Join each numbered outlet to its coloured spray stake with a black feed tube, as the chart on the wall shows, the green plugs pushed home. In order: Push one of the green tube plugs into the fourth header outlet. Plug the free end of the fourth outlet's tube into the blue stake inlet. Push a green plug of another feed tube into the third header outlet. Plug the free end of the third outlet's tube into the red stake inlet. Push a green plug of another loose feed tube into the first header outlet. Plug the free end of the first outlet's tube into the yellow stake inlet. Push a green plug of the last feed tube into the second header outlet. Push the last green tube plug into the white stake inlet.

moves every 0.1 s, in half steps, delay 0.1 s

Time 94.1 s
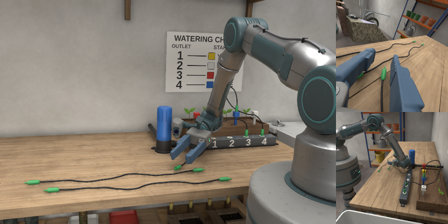C512 R507586478443531424419495559042e557488475

hold
hold
R504498498
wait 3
R507510509500496500482
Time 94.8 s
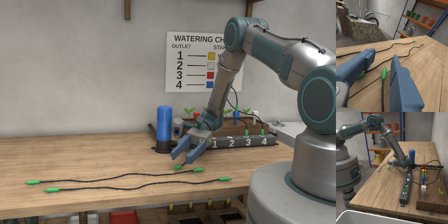C512 R507586478443531424419495559042e558488475

R510524517500492500500
R509532513
R504530502
R503524496
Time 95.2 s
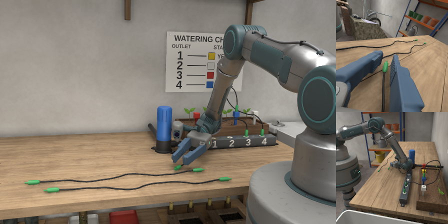C512 R509591481445531422417495556024e558494477

R501516496
R500506498
R500500500
R500498500500500498476
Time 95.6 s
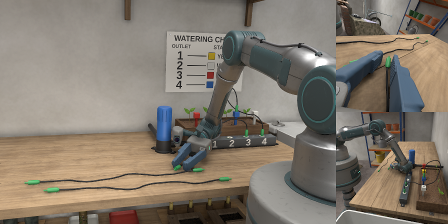C512 R509595480445531422417495556024e558497478

hold
R500498498
hold
hold
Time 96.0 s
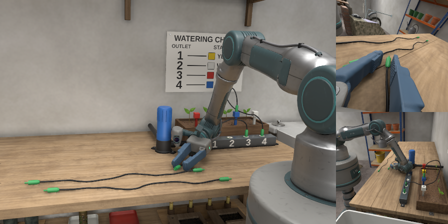C512 R509595481446531422417496556023e557497478

hold
hold
hold
hold
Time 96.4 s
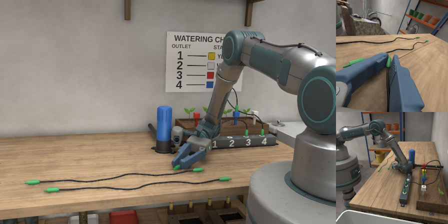C512 R509595480446531422417496556010e557497478

hold
R510482498504500500500
R522466498508500496500
R530450503516500488500
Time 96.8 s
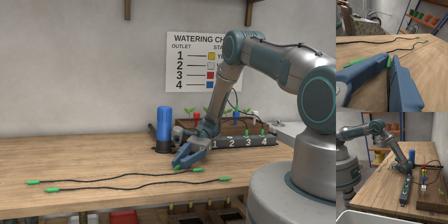C512 R509594480446532422417495556010e558496478

R533444509525500484500
R533440522532498479500
R530440534532498478500
R523444549533498477500
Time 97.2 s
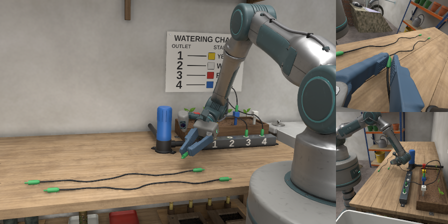C512 R516583483450550429417495556010e561476472

R517450558533498477500
R510456567534498478500
R504462571534500479500
R502464574534500479500
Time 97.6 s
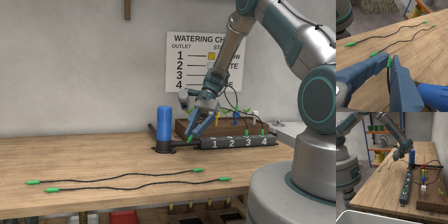C512 R520572497462575446415495553010e562460462

R502464574534500479500
R502464574535500481500
R503464574535500480500
R503464574537500479500
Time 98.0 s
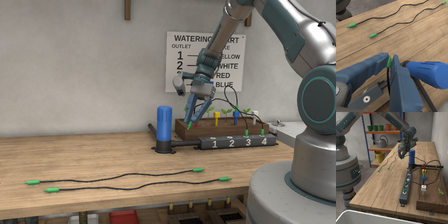C512 R521565513474591466415495552010e559455457

R503464574536500478500
R503464574537500479500
R504464576535500480500
R507466577535500480500
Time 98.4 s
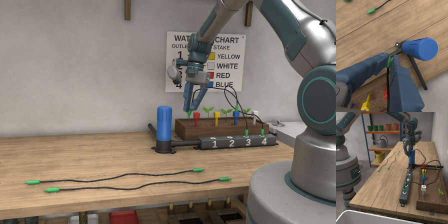C512 R521557530489599491414495550010e556453454

R508468578537500479500
R515478579537500479500
R523488577535500480500
R530500566531500482500
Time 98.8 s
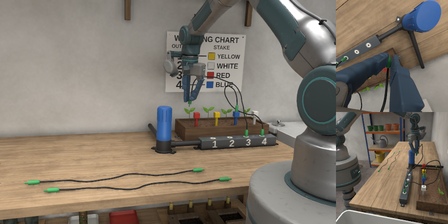C512 R523552547504599516413495549010e553454455

R534508552528500484500
R531514535519498489500
R526516522510498494500
R517512509503500498500
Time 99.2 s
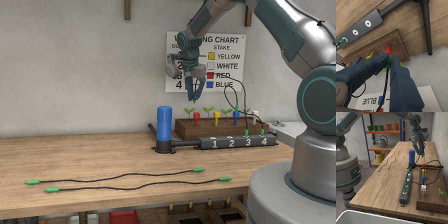C512 R529554558512594532412495547010e553456456

hold
hold
R501498497
R502502499
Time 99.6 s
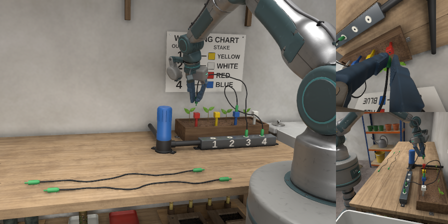C512 R530555559513594533412495548010e553456456

R504522503
R507542505
R507538508
R507520508
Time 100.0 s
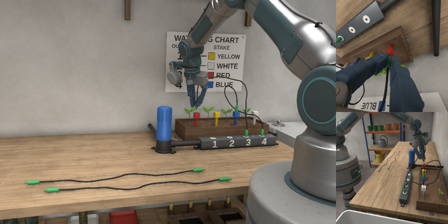C512 R531561560513594532412496548010e553458458

R506506506
R505504504
R503506501
R502508499
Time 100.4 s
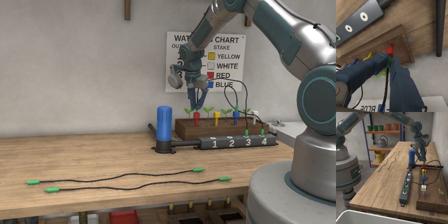C512 R532563562513594533412495548010e553461460

hold
hold
hold
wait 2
R503504496
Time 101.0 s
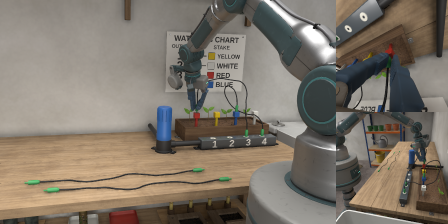C512 R532564562513594533412496548010e553461460

R503506496
R503508496
R503508496
hold
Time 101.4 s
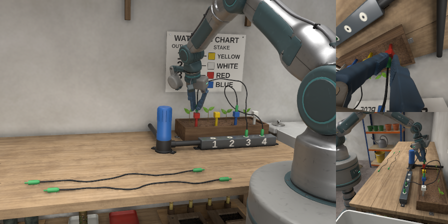C512 R532564562513593533412495548010e553461460

R503508496
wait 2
R502510495
R502514495
R502516495
R502520495498500501500
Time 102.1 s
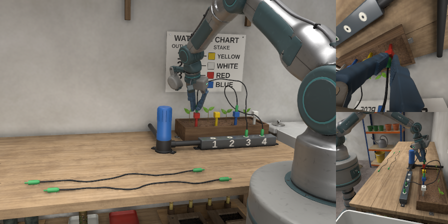C512 R532565562513593534412495548010e552462460

R502520495
R503516494
R503516494
R503514494
R502504495
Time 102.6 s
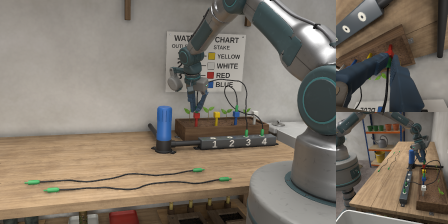C512 R532566562513593534412495547009e552462461

R502496495
R502494495
hold
hold
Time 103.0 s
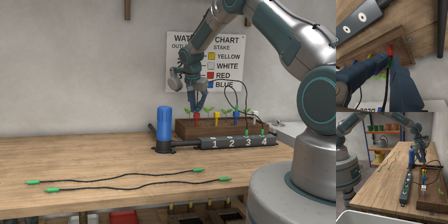C512 R532566562513594533412495548010e553462460

R503494496500500500513
hold
hold
hold
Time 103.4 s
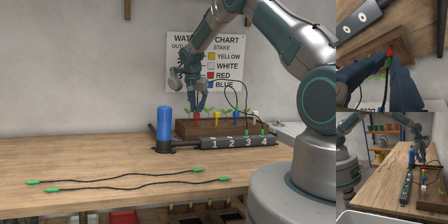C512 R531565561513594533412495548023e553461460

R500486491
R496470484
R493456474497496502500
R490450469491486505500
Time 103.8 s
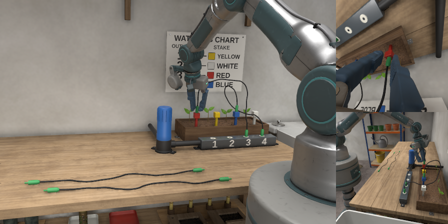C512 R531562559512594533412495547023e553458458

R491454466485476506500
R495458467483472506500
R497462464481470506519
R498464460479468506500
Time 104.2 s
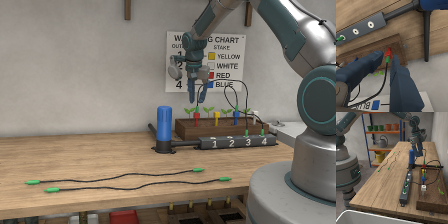C512 R529553553504597525405495532023e556452454

R499466458479468507500
R500468457479468505500
R503474453476468502500
R504480451476468501500
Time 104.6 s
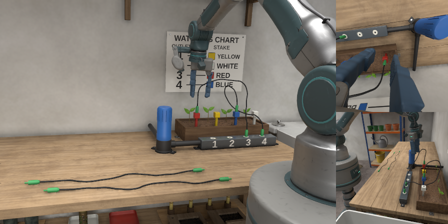C512 R529547545496599512401495512042e559450453

R503488450478468499500
R502494446478468498500
R501500444478468497500
R502506446478470497500
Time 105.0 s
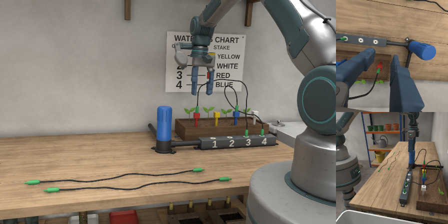C512 R529544533496600493401495486042e559449452

R503512448478470496500
R504516449479468493500
R504518451479468492500
R503520452480468491500
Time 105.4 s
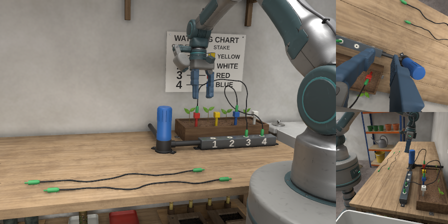C512 R529547524502598479406495467042e557451453

R503520453481470489500
R504520453481470488500
R504520454481468489500
R505522456482468488500
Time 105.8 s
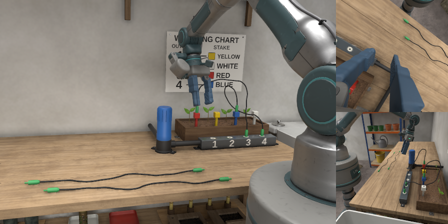C512 R530552513517593467417496444042e551454454

R505520456482470487500
R505520454485470484500
R505520455486468483500
R506520456485468484500
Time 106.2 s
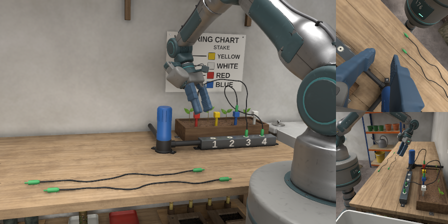C512 R531557504535586462432495427042e545457453

R505518459486468483500
R507520458488468484500
R506520456491470482500
R505518459491470480500
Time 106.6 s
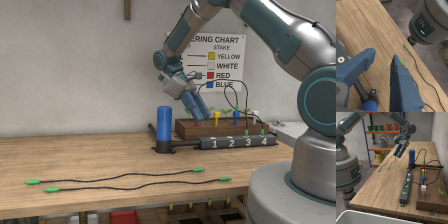C512 R532562495554577465450495413042e537459451

R503518461491468480500
R506520461492468482500
R506520460494470481500
R504522462494470479500
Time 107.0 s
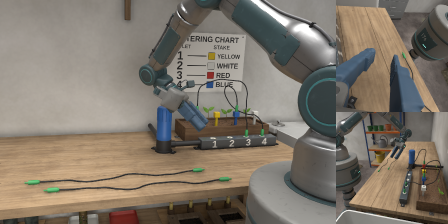C512 R532566487571566475471495404042e529461447

R501524465496468478500
R500524466497468480500
R498526468499470480500
R498530472500470480500
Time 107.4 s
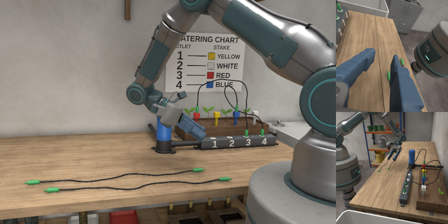C512 R532572479585553492493495400042e519466441

R496534476500468478500
R493534481501468478500
R491534485502472482500
R493530491504476484500
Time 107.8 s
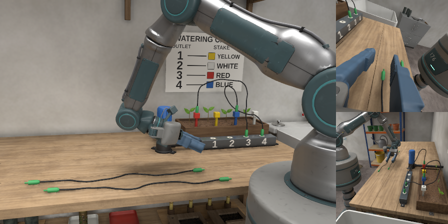C512 R530579475592538513516495401042e509475436

R495526493504480488500
R493526496502488494500
R495520496500494497500
hold
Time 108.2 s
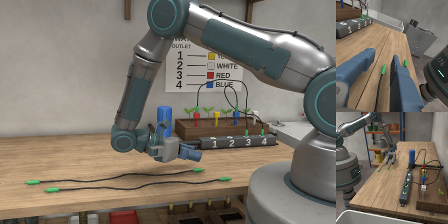C512 R528586474592531524527495404042e503481434

hold
R502496499
R502498499
R506506501500500500482
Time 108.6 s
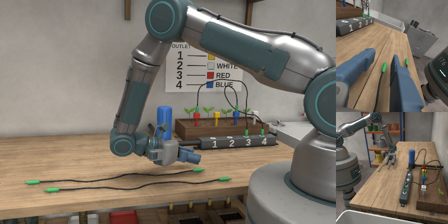C512 R528586474592531525528495404042e503482434

R512516506
R512526506
R508530501501500502500
R503526498
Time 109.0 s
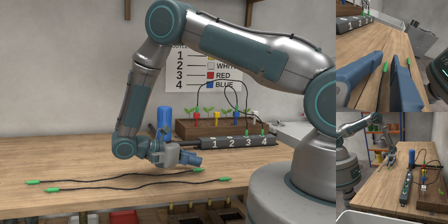C512 R530591475592531525528495404024e503486436

R503520497
R501512499
hold
hold
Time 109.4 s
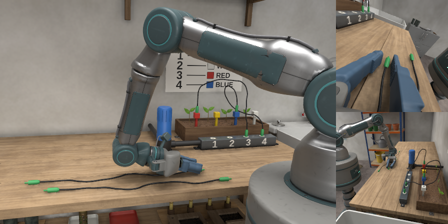C512 R530595475592531525528495404024e502489437

R504498499500500500476
hold
hold
R502498499
hold
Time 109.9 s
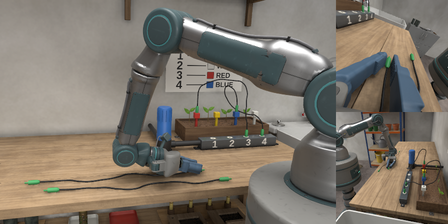C512 R530595475592531525528495404011e502489437

hold
hold
hold
R503478497498502504500
R507460496498504507500
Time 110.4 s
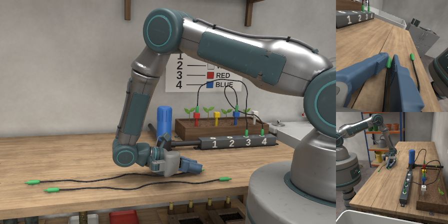C512 R530595475592531525528495404011e502487437

R522446491496508517500
R537444484495514525500
R557450476494518529500
R569466471493518532500
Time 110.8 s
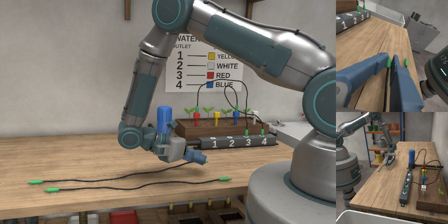C512 R535584473588544517521496402011e513468436

R576480469493518532500
R580486469495520532500
R582490468496520534500
R581492470498518534500
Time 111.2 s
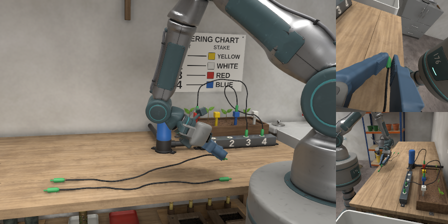C512 R549581467578562506511495401011e526454436

R581492485500518532500
R580492504499518532500
R568494532500518532500
R553496557501518532500
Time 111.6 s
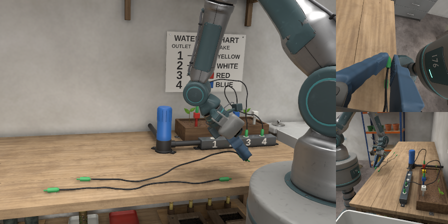C512 R568579465558581494497495400011e552439437

R533496576502518532500
R519498581505518532500
R508498584506516532500
R502496584508516533500
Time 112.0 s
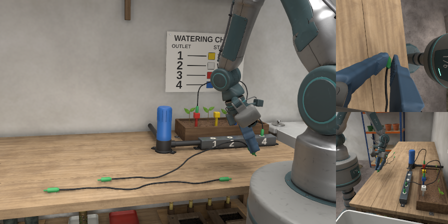C512 R574580481536593489484494401011e566439442

R490492586509518533500
R479490585510518533500
R464488580509518533500
R455484575510518532500
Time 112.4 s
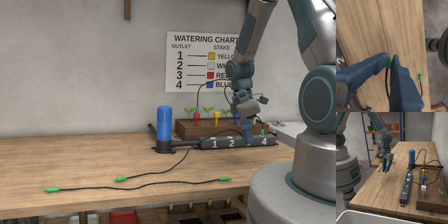C512 R571578500512599491473495404010e573441447

R446482572513518532500
R441484570512518532500
R443488570514518531500
R448492573515518531500
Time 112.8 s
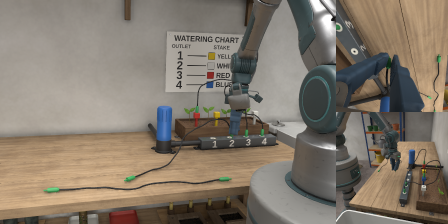C512 R562576514491600498462495407010e574443449

R458498567515516528500
R469502560511512523500
R478504545508508516500
R486504533505504509500
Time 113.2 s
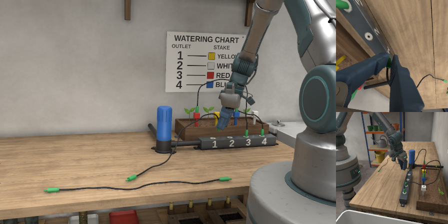C512 R553575530472595510452495412010e576449456

R491502517
hold
hold
hold
